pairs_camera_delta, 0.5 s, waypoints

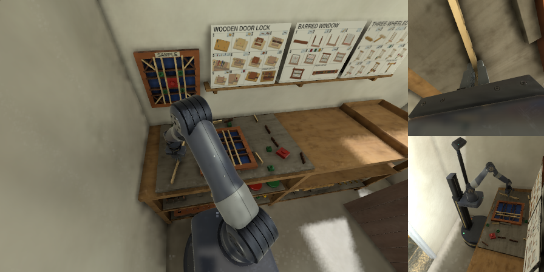R -159 146 852, 1 66 75, 99 10 -10, 10. Base. Head -8 48. Camera 769, 0 -67 -74

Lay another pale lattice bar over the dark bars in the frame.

position x=+1 y=-18 z=-19 rotation rx=+0.3 ry=-0.5 rz=+0.3 grip=-10 | base forward=+0 left=+0 turn_left=+0.0
